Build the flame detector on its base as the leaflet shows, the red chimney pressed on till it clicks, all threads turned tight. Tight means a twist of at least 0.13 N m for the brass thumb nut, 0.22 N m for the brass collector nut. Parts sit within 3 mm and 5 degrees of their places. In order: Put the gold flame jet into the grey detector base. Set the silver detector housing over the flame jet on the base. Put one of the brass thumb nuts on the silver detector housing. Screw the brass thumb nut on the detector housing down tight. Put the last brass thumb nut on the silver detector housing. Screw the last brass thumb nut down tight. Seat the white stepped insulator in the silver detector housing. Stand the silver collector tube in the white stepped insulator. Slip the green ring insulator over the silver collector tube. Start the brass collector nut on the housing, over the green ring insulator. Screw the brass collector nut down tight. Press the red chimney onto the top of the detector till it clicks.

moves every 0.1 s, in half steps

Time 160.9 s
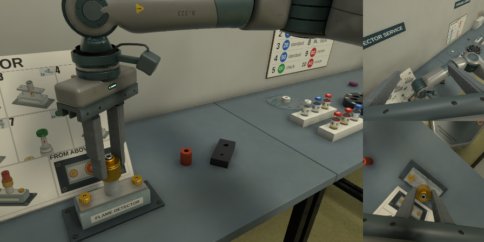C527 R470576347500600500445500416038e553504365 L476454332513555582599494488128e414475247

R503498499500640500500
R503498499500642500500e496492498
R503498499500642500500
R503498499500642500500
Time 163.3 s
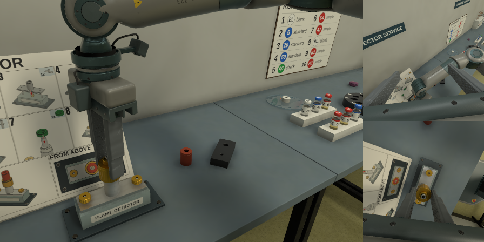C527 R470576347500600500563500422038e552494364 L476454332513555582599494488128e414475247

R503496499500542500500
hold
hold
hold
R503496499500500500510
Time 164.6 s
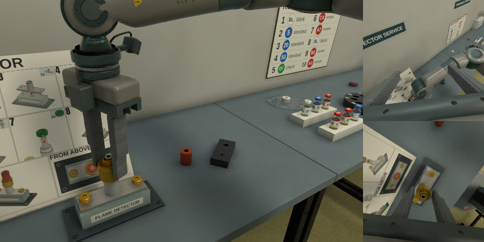C527 R470576347500600500586500449046e552494364 L476454332513555582599494488128e414475247

R503500499500358500500
R503500499500358500500
R503498499500358500500
R503498499499358502500
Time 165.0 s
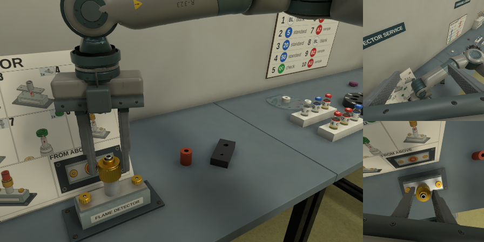C527 R470576347501600500595499530046e552497364 L476454332513555582599494488128e414475247

R503498499499358502500
R503498499500358500500
R503498499500356500500
R500498500500356500500e498508499
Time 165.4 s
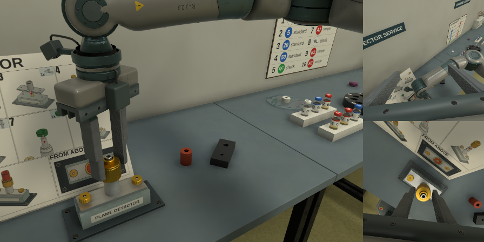C527 R470576347500600500550500587046e553499365 L476454332513555582599494488128e414475247

R503498499500358500500
R503498499500358500500
R503498499500358500500
R503498499500358500500
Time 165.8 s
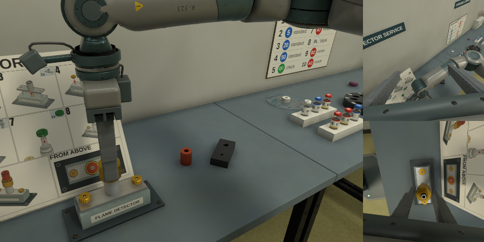C527 R470576347500600500458500591046e553501365 L476454331513555582599494488128e414475247

R503498499500358500500
R503498499500358500500
R503498499500356500500
R503498499500356500500
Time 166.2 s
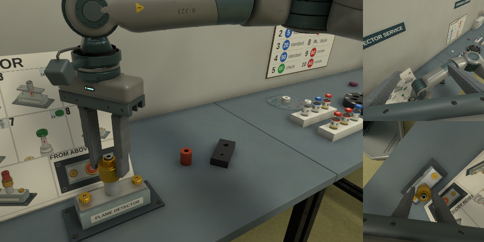C527 R470576347500600500404500529046e553503365 L476454332513555582599494488128e414475247

R503498499500356500500
R503498499500358500500
R501498498500358500500e498506499
R501498498500358500500
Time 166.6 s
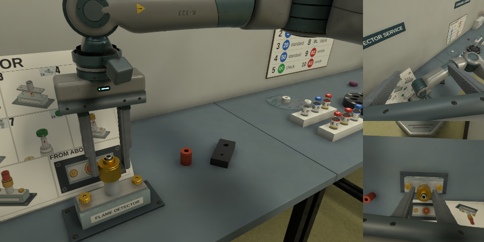C527 R470576347500600500415500448046e553504365 L476454332513555582599494488128e414475247

R501498498500358500500
R503498499500372500500
R503498499500414500500
R503498499500458500460
